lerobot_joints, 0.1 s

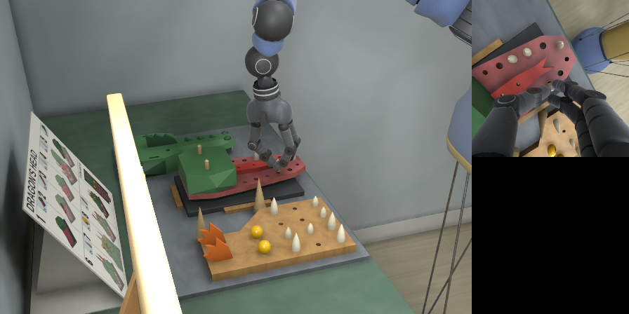R joints 121 30 -123 119 -64 23 24, 626 -125 103, -13 0 -99, -87 48 11, 0, tips 0 -13 176, 15 13 178, -15 6 176. Torso joints 633. Base. Camera 869 1090 809, -10 -87 -49, -99 13 -3
{"j1.pos": 121.2, "j2.pos": 30.4, "j3.pos": -122.5, "j4.pos": 119.4, "j5.pos": -64.2, "j6.pos": 22.7, "j7.pos": 23.7, "grip.pos": 0, "thumb_x.pos": 0.0, "thumb_y.pos": -13.0, "thumb_z.pos": 176.2, "index_x.pos": 15.2, "index_y.pos": 13.0, "index_z.pos": 178.3, "middle_x.pos": -15.2, "middle_y.pos": 6.3, "middle_z.pos": 176.3, "t1.pos": 633.0, "forward.pos": 0.0, "left.pos": 0.0, "turn_left.pos": 0.0}

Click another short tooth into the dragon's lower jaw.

{"j1.pos": 120.8, "j2.pos": 30.3, "j3.pos": -122.6, "j4.pos": 119.5, "j5.pos": -64.1, "j6.pos": 22.3, "j7.pos": 23.8, "grip.pos": 0, "thumb_x.pos": 0.0, "thumb_y.pos": -9.9, "thumb_z.pos": 174.8, "index_x.pos": 15.2, "index_y.pos": 7.3, "index_z.pos": 176.3, "middle_x.pos": -15.2, "middle_y.pos": 6.7, "middle_z.pos": 176.4, "t1.pos": 633.0, "forward.pos": 0.2, "left.pos": 0.0, "turn_left.pos": 0.0}
